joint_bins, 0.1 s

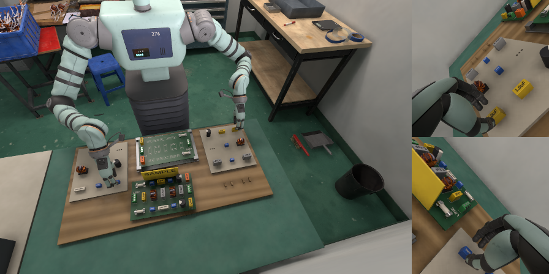R joints 33 38 -29 102 52 -92 68, 525 -210 62, 0 0 -100, 100 0 0, 21, tips 13 23 105, 20 56 105, 5 56 105. L joints -8 52 -1 130 58 -84 56, 363 344 66, 0 0 -100, -100 -1 0, 22, tips 13 -22 104, 20 -57 105, 5 -57 105. Torso joints 312. Base. Camera 897 32 757, -57 17 -80, 23 97 5

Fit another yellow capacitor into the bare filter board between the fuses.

127 127 127 126 125 131 127 66 128 128 128 128 128 128 128 128 128 127 126 126 127 125 130 126 70 128 128 128 128 128 128 128 128 128 128 128 128 128
